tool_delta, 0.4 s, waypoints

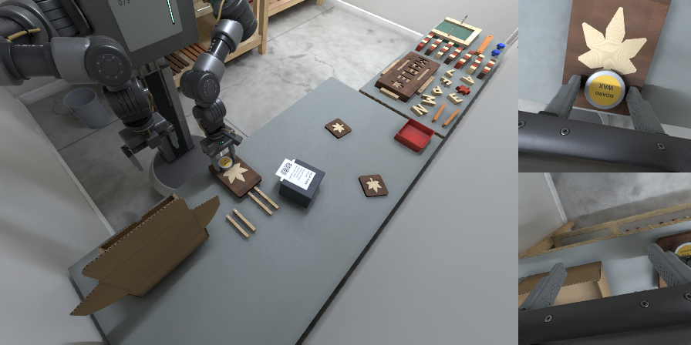R -274 564 414, 0 100 0, 70 0 71, 110. L -93 685 479, 15 98 -15, -70 0 -71, 63. Base. Camera 1594, 3 84 54, 100 -4 0

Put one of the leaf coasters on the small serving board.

R500500500 L519482439500500500500
